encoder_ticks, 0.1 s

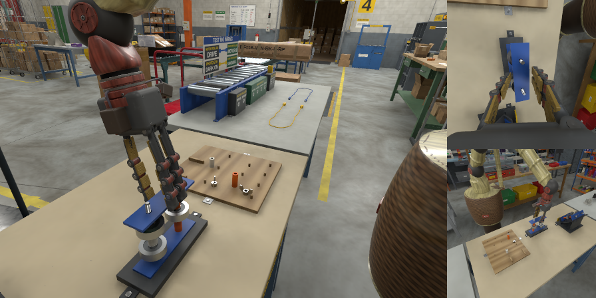R joints -43 36 25 71 7 61 -72, 466 443 130, -24 -9 -97, -91 -34 26, 51. Torso joints 329. Base. Camera 145 611 396, 63 -63 -45, -70 -72 3
1561,2456,2338,2860,2125,2741,1233,51,329,0,0,2048

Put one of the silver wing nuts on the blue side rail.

1562,2455,2336,2859,2125,2745,1233,51,329,0,0,2048
